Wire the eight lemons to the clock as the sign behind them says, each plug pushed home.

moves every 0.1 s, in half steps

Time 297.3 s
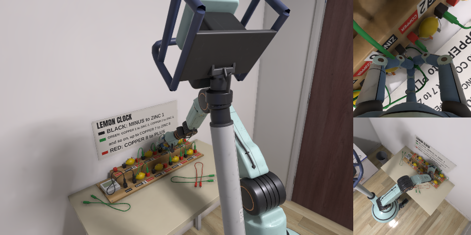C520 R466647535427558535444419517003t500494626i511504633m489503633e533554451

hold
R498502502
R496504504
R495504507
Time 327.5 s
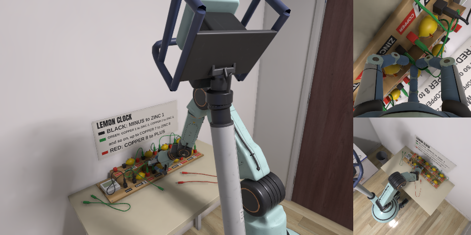C520 R459659497429561534445421526014t500484632i509512631m491510632e528546437

Ri510499501m490501501
Ri505498500m495499500
Rt500499500i502498500
R504496500
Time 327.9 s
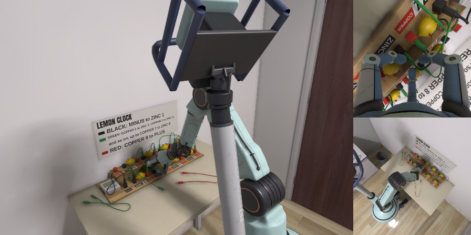C520 R459658497429562534445421527028t500478632i519511632m481511632e527546437

R513484494
R527470487
R540458477498500500500
R549454470494500503500
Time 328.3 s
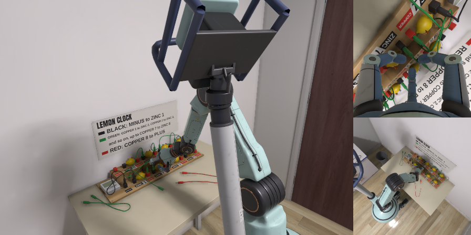C520 R464652494429562534445421527028t500478632i519511632m481511632e532541432

R550462466477500509500
R546476464459500515500
R538494465445498512500
R528506467438494505500
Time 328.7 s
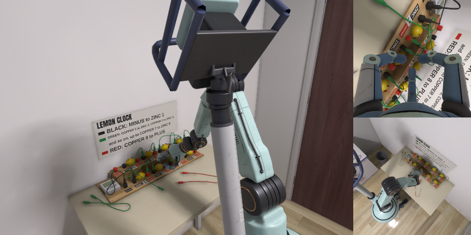C520 R474647486424562518451427547028t500478632i519511632m481511632e539537429

R525514469435492495500
R521516471436490485500
R517516472438486471500
R515516472445484460500
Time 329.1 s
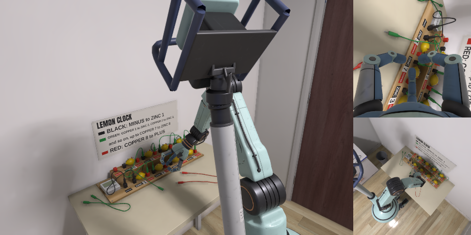C520 R479649479431570482441460570028t500478632i519511632m481511632e539540435

R515516472454484451500
R513516474463486442500
R511514475472488435500
R509514473482488432500
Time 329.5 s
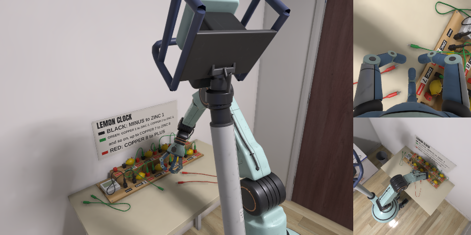C520 R483653472467583454427509568028t500478632i519511632m481511632e532546440

R509514471492490432500
R511514471500492434500
R511514473507492439500
R509514475510492448500
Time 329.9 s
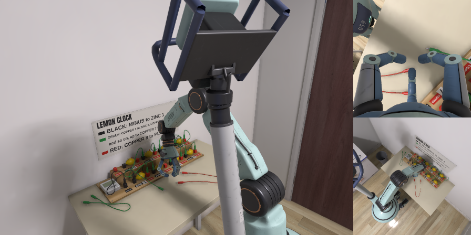C520 R487656466513587453436544564028t500478632i519511632m481511632e522551440

R509512477509494459500
R508510479506496469500
R505506487504496481500
hold
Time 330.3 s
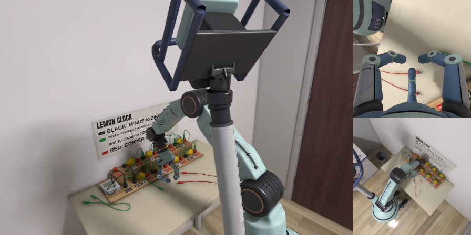C520 R489658462535584459446554564028t500478632i519511632m481511632e516553438

R500500500500500500500
hold
R498502500
R482506504500496500500
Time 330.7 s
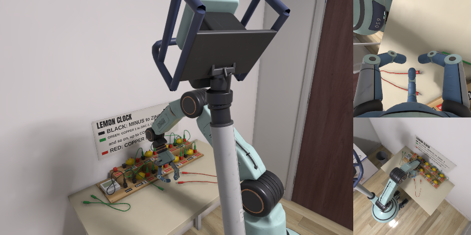C520 R489658462535584459446554564028t500478632i519511632m481511632e516554438

R465510508500490500500
R447514514498482500500
R436516518498478500500
R430518518500476498500
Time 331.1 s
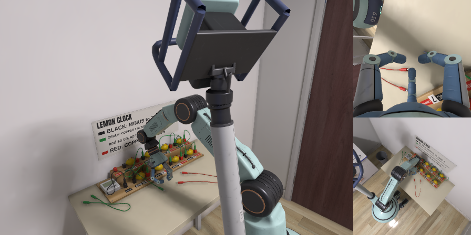C520 R480660465539584462440555558028t500478632i519511632m481511632e508561440

R434518518500478498500
R443516515500482502500
R457512511502488504500
R477506507502494502500
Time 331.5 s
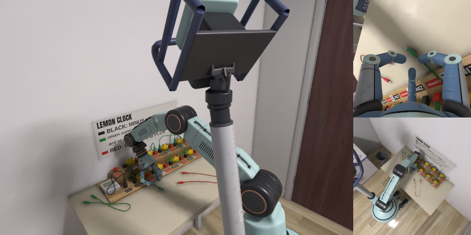C520 R466664469545584468431555548028t500478632i519511632m481511632e499572441

hold
R500500500
R500500500
R502502498
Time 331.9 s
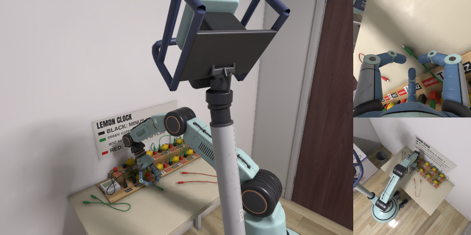C520 R465664469545584469431554548028t500478632i519511632m481511632e499573441

R515506490500498500500
R526510483500496500500
R532518480500494502500
R532524480500494502500
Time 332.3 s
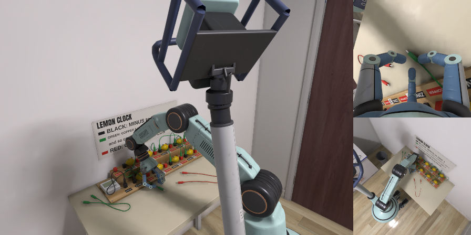C520 R471667465545584471429554545028t500478632i519511632m481511632e501569440

R525528487
R511528493
R504524498
R500514500
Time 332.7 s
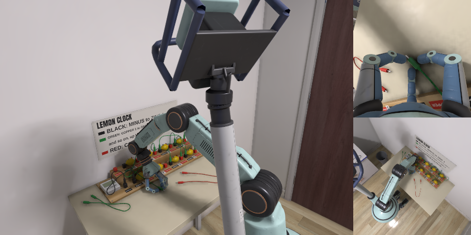C520 R473672464545584471429554545027t500478632i519509631m481509631e501568440

R502512500m500501501
R502510500m500502502
R502510500500500498500i500503502m500503502
Ri500504502m500504502
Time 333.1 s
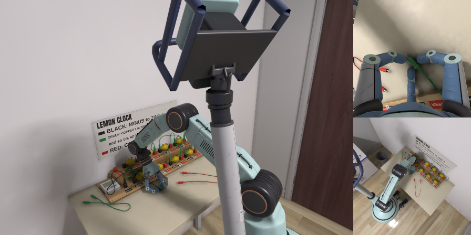C520 R473672464545585472428553545027t500478632i519508631m481508631e501568440

Rt500505500i496502502m504501502
Ri496501501
Rt500505500m504500501
Rt500504500i496500501m504500501
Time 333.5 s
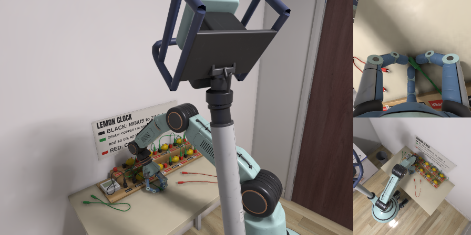C520 R473672464545585472428553545019t500483632i517507632m484507632e501568440

Rt500504500i496500501m505500501
Rt500499500i496500501
Ri495500501m505500501
R502508498t500497501i495500500m505499500
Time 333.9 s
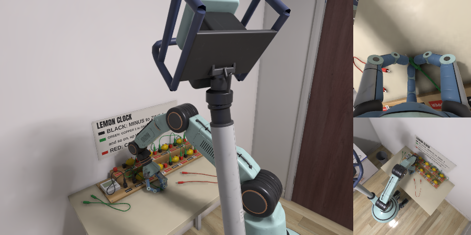C520 R473672464545585472428553545013t500483632i513505632m488505633e501568440

Ri495500500m505499500
Rt500502499i497501498m503501498
Rt500506497i493499495m507499495
Rt500509495i489497492m511496491
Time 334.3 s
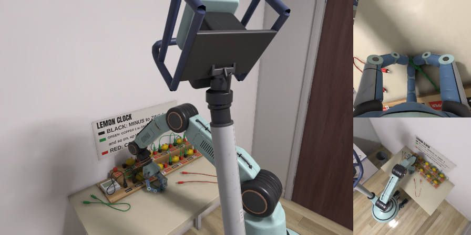C520 R473672464545585471428553545011t500483632i512504631m489504632e501568440

Rt500509494i488496492m512496491
Rm512496492
hold
Rt500508495i488497494m511496493
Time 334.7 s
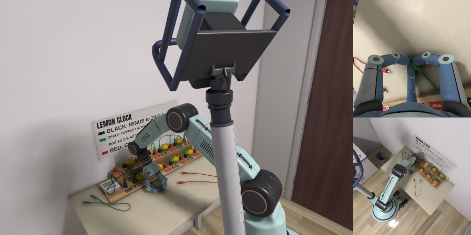C520 R473672464545585471428553545010t500485632i512504631m489503631e501568440

hold
hold
hold
Rt500507495i490497494m511497494
Rt500503498i495499498m505499498
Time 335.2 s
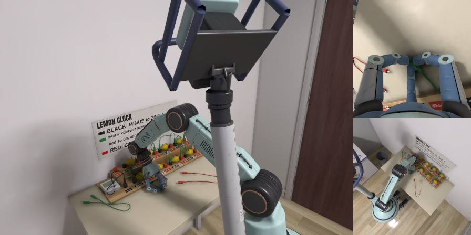C520 R473672464545585471428553545010t500485632i512504631m489503631e501568440

Rt500499500i501500500m499500500
Rt500497500i502501500m498501500
R502506500t500495500i504503500m496503500
Rt500493500i507507501m492507501
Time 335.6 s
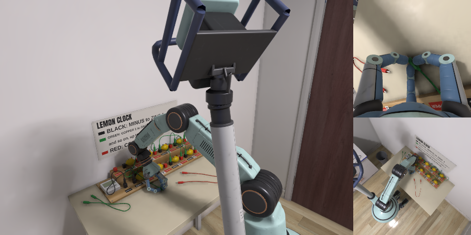C520 R473672464545585471428553545012t500483632i513503630m488503631e501569440

Rt500496500i508509502m491509502
Ri509510503m490510503
Ri508510504m491510503
Ri506510504m493510503
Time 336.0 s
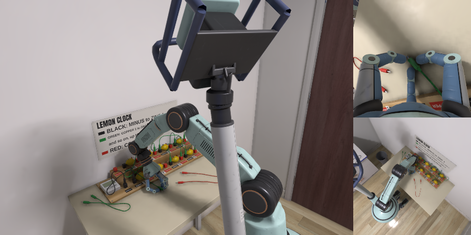C520 R474672464545585472428553545026t500478633i519508630m481508631e501568440

Ri505509504m495510503
Ri504509504
Ri504509504m497509504
Ri504509504
hold
Rt500502500i502507504m498507504
Rt500505500i498501502m502501502
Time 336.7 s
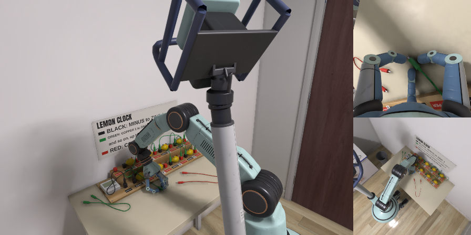C520 R474672464545585472428553545028t500479632i520510631m479510631e501568440

Ri497500502m503500502
Rt500504500i496500501m504500501
Rt500503500i495500501m504500501
Rt500503500i495501501m504501501
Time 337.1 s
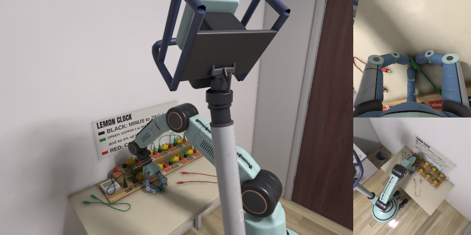C520 R473672464545585472428553545021t500483632i517507632m482507631e501568440

Rt500503500i495501501m504501501
Rt500498500i495500501m505500501
Ri495500500
Ri495499500m505500500
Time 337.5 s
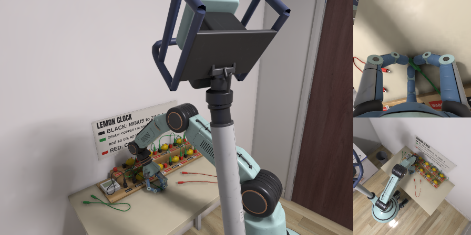C520 R473672464545585472428553545014t500483632i512505632m486505632e501568440

Ri495500500m505500500
Rt500501500i499502500m501502500
Rt500504498i495500497m505500497
Rt500508496i490497493m510497494
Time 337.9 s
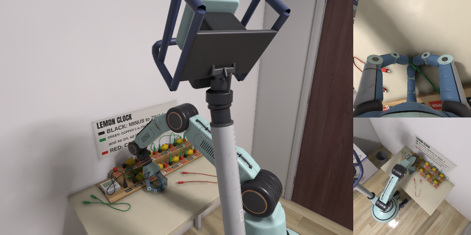C520 R473672464545585472428553545012t500483632i511504631m487505631e501568440

Rt500509494i488496491m512496492
hold
Ri489496493
hold
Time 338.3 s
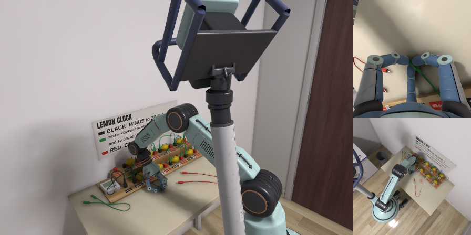C520 R473672464545585472429553545010t500484632i510503631m488504630e501568440

Rm511497494
hold
R502494500
R502478502
R503456508498500504500t500504498i488496492m511496493
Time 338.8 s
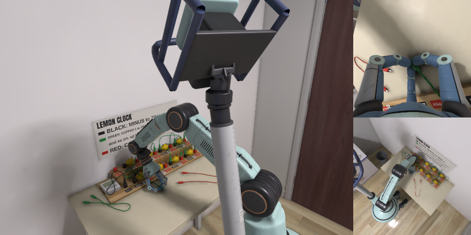C520 R474670464545584471429554545007t500489628i510503632m488504631e502567439

R508438513497502510500t500501501i487496491m512496492
R523424526496506521500t500500502
R541420538497510530500i487497490
R556418550498514538500
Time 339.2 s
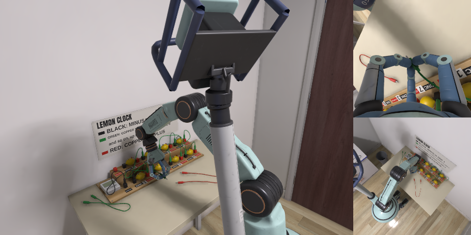C520 R478655469531590468423543547007t500489628i510503632m488504631e513555438

R567422559499518544500t500500501m513497491
R572428562504518548500
R574430562509516547500i486497489
R574430564518514548500t500500501
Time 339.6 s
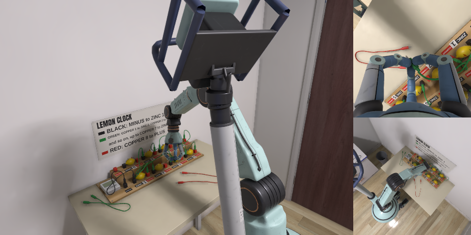C520 R490641480499595468420518557007t500489629i510503632m488504631e533541434

R570434564526514547500
R553442574533510544500t500500502
R532452589539504540500
R506470600540498536500m514497490
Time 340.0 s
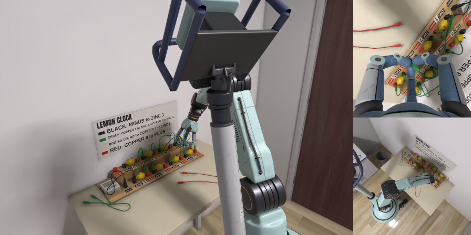C520 R502628497463592489425478563007t500489629i510503632m488504631e545534427

R480488605540494532500i485498488
R464500605541492527500t500501500
R460502603541492523500m513498491
R456504606541492519500i485498489
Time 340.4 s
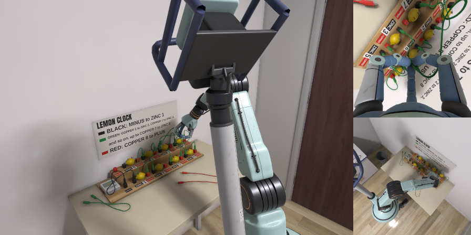C520 R497625520443581513432445548008t500488630i510504632m488505631e545539435

R456510604538494516500
R454528594534494512500m514497490
R455550582527496509500t500500501
R464566556517498504500
